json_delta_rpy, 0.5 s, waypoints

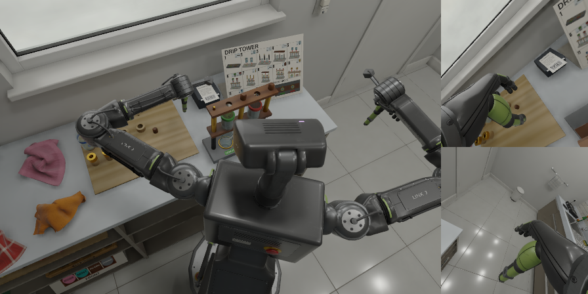R 489 -372 1135, -1 1 -100, 58 -82 -1, 96, tips 15 -12 123, 21 106 124, 4 106 125, -13 107 122, -28 104 102. L 436 372 1059, -1 0 -100, -81 -59 0, 59, tips 15 -10 125, 23 -84 125, 6 -84 125, -10 -40 66, -21 -39 59. Base. Camera -262 68 1941, 51 10 -85, 23 -97 3

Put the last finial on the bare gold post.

{"right": {"position": {"x": 0.0, "y": 0.1, "z": 0.0}}, "left": {"position": {"x": -4.4, "y": 129.9, "z": -141.0}, "rotation": {"roll": 0.2, "pitch": 0.4, "yaw": 11.5}, "thumb": {"thumb_x": 0.1, "thumb_y": 0.3, "thumb_z": 0.0}, "index": {"index_x": 0.0, "index_y": -0.2, "index_z": 0.0}, "middle": {"middle_x": 0.0, "middle_y": -0.2, "middle_z": 0.0}, "ring": {"ring_x": -0.1, "ring_y": 0.1, "ring_z": 0.0}, "little": {"little_x": -0.3, "little_y": 0.1, "little_z": -0.6}}, "base": {"forward": 0.0, "left": -0.2, "turn_left": 0.0}}
